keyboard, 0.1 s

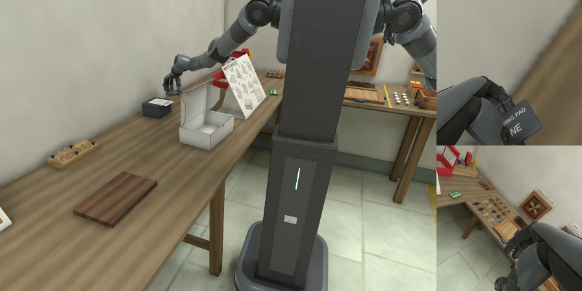R 773 188 1369, 0 100 0, 13 0 99, 43, tips 17 17 124, 26 76 125, 6 77 125, -15 78 121. L -253 537 1682, 0 100 2, 70 1 -71, 51, tips 16 -6 124, 26 -72 125, 6 -73 125, -15 -73 121. Base. Camera 1395, 1 47 88, 100 -2 0

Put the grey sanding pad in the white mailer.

R> x1 L> r22 s1 x15
